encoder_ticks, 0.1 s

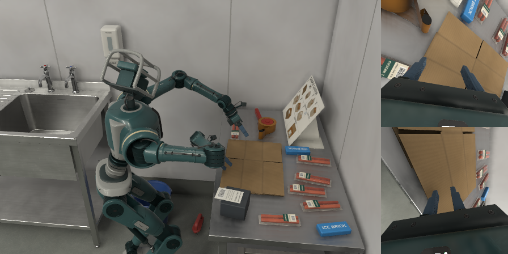R joints 95 31 -111 125 -136 97 33, 460 -146 57, 65 -29 -70, 63 -30 71, 30. L joints 102 28 -113 81 91 -42 -129, 634 83 89, 48 -32 -81, -16 -95 28, 85. Torso joints 302. Base. Camera -29 -1547 1174, 18 84 -52, 97 -23 -2
3131,2397,788,3468,501,3147,2424,30,3210,2366,767,2967,3079,1575,585,85,302,0,0,2048

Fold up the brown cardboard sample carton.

3132,2397,789,3468,502,3147,2423,30,3163,2303,784,2938,3053,1648,418,85,301,0,0,2048
